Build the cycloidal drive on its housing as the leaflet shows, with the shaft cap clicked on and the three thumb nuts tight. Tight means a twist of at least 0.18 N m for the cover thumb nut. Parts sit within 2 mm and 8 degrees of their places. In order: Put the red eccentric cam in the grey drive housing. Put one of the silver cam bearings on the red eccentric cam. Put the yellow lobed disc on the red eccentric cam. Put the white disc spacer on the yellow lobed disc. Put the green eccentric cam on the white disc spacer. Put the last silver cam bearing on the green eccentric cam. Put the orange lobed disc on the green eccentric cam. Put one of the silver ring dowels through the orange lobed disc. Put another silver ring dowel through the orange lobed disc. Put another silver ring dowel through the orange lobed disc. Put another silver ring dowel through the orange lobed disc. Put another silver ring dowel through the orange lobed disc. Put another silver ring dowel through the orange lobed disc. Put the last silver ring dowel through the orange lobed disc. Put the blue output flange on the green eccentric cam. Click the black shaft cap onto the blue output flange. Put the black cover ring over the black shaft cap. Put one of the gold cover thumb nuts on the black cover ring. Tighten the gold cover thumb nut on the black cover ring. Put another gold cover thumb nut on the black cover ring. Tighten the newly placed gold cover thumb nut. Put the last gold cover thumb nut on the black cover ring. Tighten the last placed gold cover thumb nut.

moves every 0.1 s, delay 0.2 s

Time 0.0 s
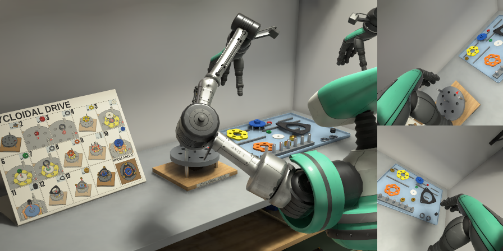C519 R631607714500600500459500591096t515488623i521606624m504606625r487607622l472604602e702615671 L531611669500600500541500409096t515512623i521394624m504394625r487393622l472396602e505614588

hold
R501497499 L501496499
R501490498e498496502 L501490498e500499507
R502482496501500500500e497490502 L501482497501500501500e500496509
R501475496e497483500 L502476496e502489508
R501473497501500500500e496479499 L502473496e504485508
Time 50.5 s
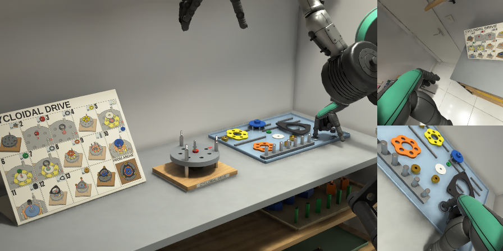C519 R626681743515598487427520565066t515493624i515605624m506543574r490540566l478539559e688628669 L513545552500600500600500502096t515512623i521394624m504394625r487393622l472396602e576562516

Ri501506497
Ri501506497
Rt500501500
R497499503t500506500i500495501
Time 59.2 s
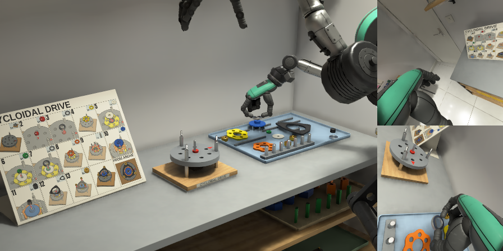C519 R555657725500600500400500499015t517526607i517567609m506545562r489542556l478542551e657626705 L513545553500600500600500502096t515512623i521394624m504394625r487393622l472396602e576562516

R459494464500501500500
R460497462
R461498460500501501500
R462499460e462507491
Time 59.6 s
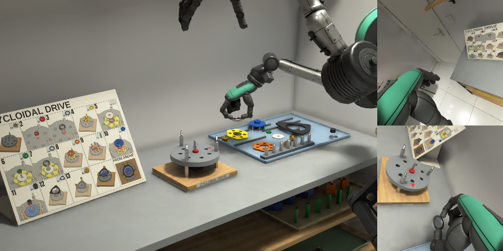C519 R537655710501600500400501500015t517526607i517567609m506545562r489542556l478542551e642626709 L513545552500600500600500502096t515512623i521394624m504394625r487393622l472396602e576562516

R462499460499501501500e460508486
R462500460e460507483
R463500461
R467501465500501501500
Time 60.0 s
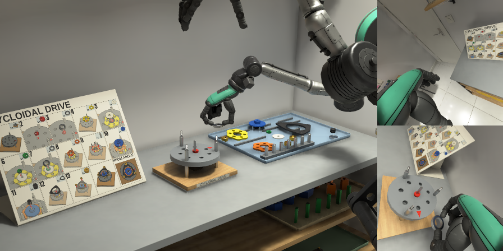C519 R520654693501600500400501502015t517526607i517567609m506545562r489542556l478542551e624629704 L513545552500600500600500502096t515512623i521394624m504394625r487393622l472396602e576562516

R473503470
R481506478
R487507486
R494505493
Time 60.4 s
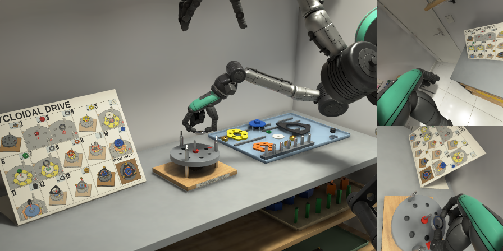C519 R508656681500600500400500503015t517526607i517567609m506545562r489542556l478542551e612630696 L513545552500600500600500502096t515512623i521394624m504394625r487393622l472396602e576562516

hold
hold
hold
R500500500
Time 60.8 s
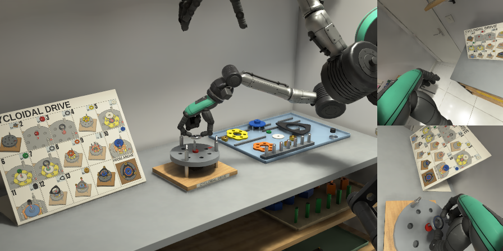C519 R507657679500600500400500503015t517526607i517567609m506545562r489542556l478542551e611630695 L513545552500600500600500502096t515512623i521394624m504394625r487393622l472396602e576562516

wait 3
R500500501
R500501501
R500502502
R499503502
R499503502
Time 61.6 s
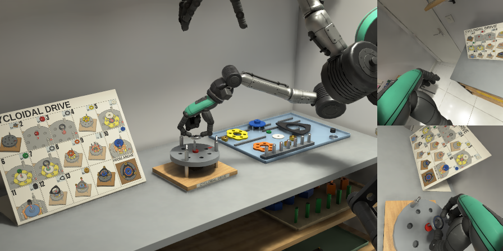C519 R506657679500600500400500503015t517526607i517567609m506545562r489542556l478542551e611630695 L513545552500600500600500502096t515512623i521394624m504394625r487393622l472396602e576562516

R500504500
R501505500
R501505500
R500505500
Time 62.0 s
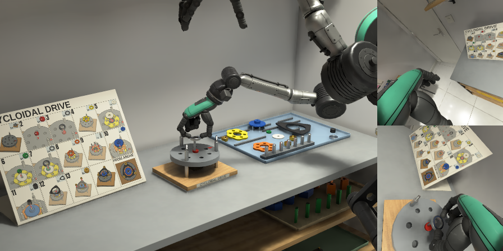C519 R506659680500600500400500503015t517526607i517567609m506545562r489542556l478542551e611630695 L513545552500600500600500502096t515512623i521394624m504394625r487393622l472396602e576562516

R500505499
R500505499
R501505500
R501505500
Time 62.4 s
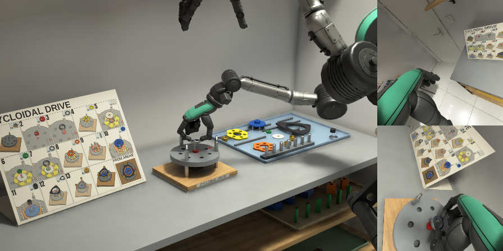C519 R506661679500600500400500503015t517526607i517567609m506545562r489542556l478542551e612631694 L513545552500600500600500502096t515512623i521394624m504394625r487393622l472396602e576562516

R500505500
R500505500
R500505500
R500505500
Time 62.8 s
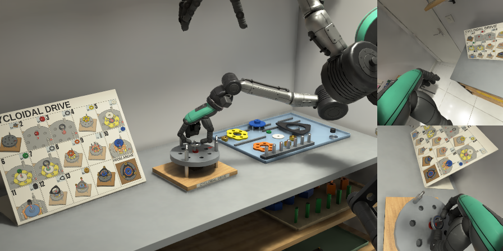C519 R506664679500600500400500503015t517526607i517567609m506545562r489542556l478542551e612631694 L513545552500600500600500502096t515512623i521394624m504394625r487393622l472396602e576562516

R500505500t498503498r500501500
R501504500
R500502501
R500501501
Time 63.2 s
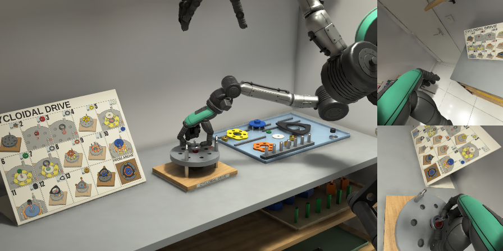C519 R506666679500600500400500503015t517526607i517567609m506545562r490543556l478542551e613632694 L513545552500600500600500502096t515512623i521394624m504394625r487393622l472396602e576562516

R499501500
hold
R500500499
R501500500
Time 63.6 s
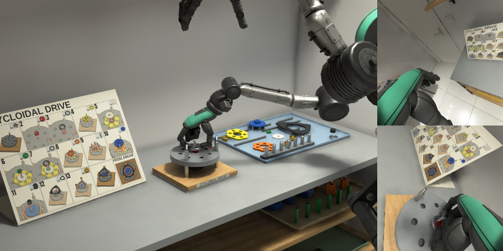C519 R506667680500600500400500503015t516526607i517567609m506545562r490543556l478542551e613632694 L513545552500600500600500502096t515512623i521394624m504394625r487393622l472396602e576562516

hold
R500500502
R499501502
hold
R499500499
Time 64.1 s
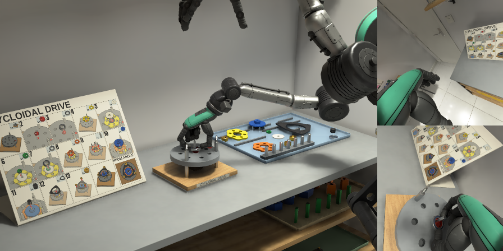C519 R506667680500600500400500503015t516526607i517567609m506545562r490543556l478542551e613632694 L513545552500600500600500502096t515512623i521394624m504394625r487393622l472396602e576562516

R500501499
R501502499
hold
R501502499t501502499i501493497
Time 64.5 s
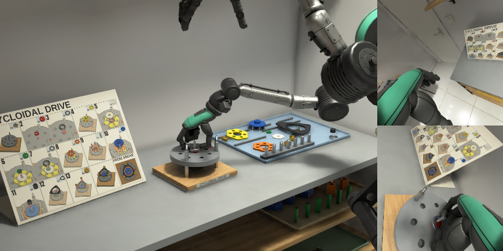C519 R506667680500600500400500503015t516526606i517567609m506545562r490543556l478542551e613632694 L513545552500600500600500502096t515512623i521394624m504394625r487393622l472396602e576562516

R500503499
R500503500
R500502500
hold
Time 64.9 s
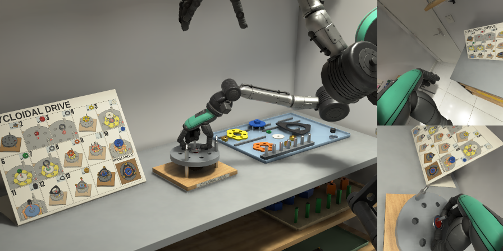C519 R506669680500600500400500503015t517526607i517566608m506545562r490543556l478542551e613632693 L513545552500600500600500502096t515512623i521394624m504394625r487393622l472396602e576562516

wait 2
Rt500502499i501497499
Rt500500501i500499500
R500500500t500499500i500501500
Rt500498500i500502500
R500500500t500497500i500503500
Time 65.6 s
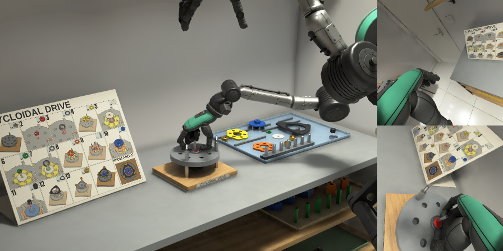C519 R506669680500600500400500503016t517525607i517566608m506545562r490543556l478542551e613632693 L513545552500600500600500502096t515512623i521394624m504394625r487393622l472396602e576562516

Rt499496500i499504500
Rt499494500i499507500m500499504r500498503l500499503
Rt499496499i499506499m500498507r500497504
Rm500499508r500498507l501498506
Rm500499507l500499504
